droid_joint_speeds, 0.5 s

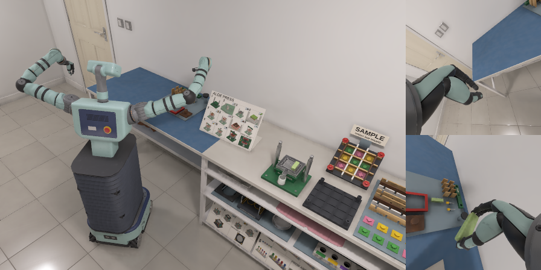R joints 91 103 -54 68 138 -96 12, 519 -555 312, -1 1 -100, 99 16 0, 67, tips 13 1 105, 20 80 106, 6 80 105. L joints 103 115 -60 112 132 -90 48, 454 398 314, 0 0 -100, -100 9 0, 1, tips 13 -29 104, 13 -49 105, 6 -37 62. Torso joints 156. Base. Camera -1328 -776 1240, 79 9 -61, 13 -99 3

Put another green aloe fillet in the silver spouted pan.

[-0.01, 0.01, 0.00, -0.02, 0.01, 0.01, -0.03, 0.36, 0.000, 0.000, 0.000, 0.000, 0.000, 0.000, 0.000, 0.000, 0.000, 0.01, -0.01, 0.01, 0.02, 0.00, -0.02, 0.03, 0.99, 0.000, 0.000, 0.000, 0.000, 0.000, 0.000, 0.000, 0.000, 0.000, 0.000, 0.002, -0.120, -0.232]
